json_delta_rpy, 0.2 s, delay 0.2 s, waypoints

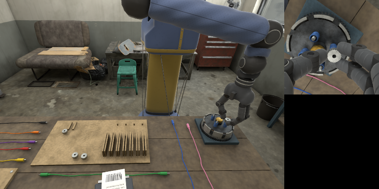R 730 193 117, 1 0 -100, 85 52 1, 13, tips 0 -18 176, 15 18 178, -15 17 178. Base. Camera 1229 -190 579, -82 -1 -57, -2 100 1

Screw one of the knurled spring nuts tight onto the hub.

{"arm": {"position": {"x": 1.9, "y": -2.6, "z": 0.1}, "rotation": {"roll": 0.1, "pitch": 0.1, "yaw": 20.0}, "grip": 0.12, "thumb": {"thumb_x": 0.0, "thumb_y": -1.8, "thumb_z": -0.1}, "index": {"index_x": 0.0, "index_y": 1.6, "index_z": -0.2}, "middle": {"middle_x": 0.0, "middle_y": 3.0, "middle_z": 0.0}}}
